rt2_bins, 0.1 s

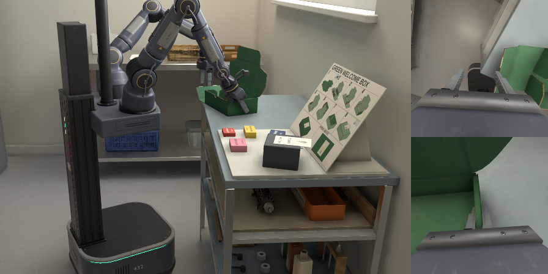R 492 -341 22, 56 -5 -83, -8 -100 0, 9. L 517 58 63, 0 1 -100, -7 -100 -1, 71. Base. Camera -595 -1858 554, 48 81 -34, 87 -50 2

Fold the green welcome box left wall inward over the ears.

0 128 128 128 128 128 128 238 127 120 131 128 128 128 89 128 128 128
